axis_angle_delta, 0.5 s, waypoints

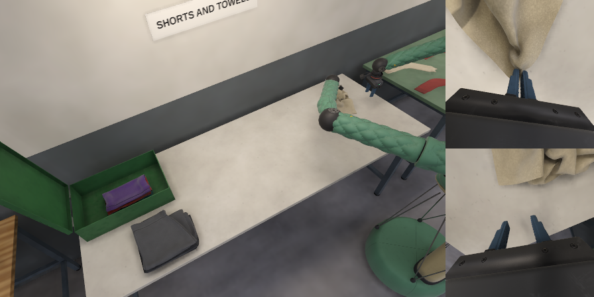R 822 -135 132, 0 1 -100, 96 -29 0, 45. L 925 126 60, 0 1 -100, -92 38 0, 6. Base. Camera -95 1289 1317, 63 -22 -75, -44 -89 -11

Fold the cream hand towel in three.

right position: -0.1 0.2 -0.1; rotation: 0.16 0.17 -0.97 0.3
left position: -0.1 0.4 0.0; rotation: 0.00 0.19 0.98 1.1; gripper: 0.7
base: 0.0 0.0 0.0
